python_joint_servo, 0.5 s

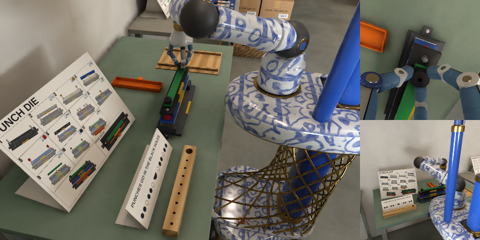R joints -41 70 -87 121 73 78 113, 424 -122 958, -1 0 -100, -98 18 1, 21, tips 0 -18 146, 16 10 145, -15 10 146. Torso joints 593. Base. Camera 234 854 1530, 15 -73 -66, -98 -20 0
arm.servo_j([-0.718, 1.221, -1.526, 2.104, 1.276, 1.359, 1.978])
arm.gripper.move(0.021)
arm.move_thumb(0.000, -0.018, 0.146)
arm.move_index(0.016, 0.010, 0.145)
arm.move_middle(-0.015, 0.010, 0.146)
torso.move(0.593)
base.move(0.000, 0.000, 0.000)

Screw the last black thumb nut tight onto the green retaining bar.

arm.servo_j([-0.714, 1.294, -1.567, 2.103, 1.322, 1.433, 2.578])
arm.gripper.move(0.006)
arm.move_thumb(0.000, -0.006, 0.140)
arm.move_index(0.005, 0.000, 0.139)
arm.move_middle(-0.003, -0.002, 0.137)
torso.move(0.594)
base.move(0.000, 0.000, -0.001)
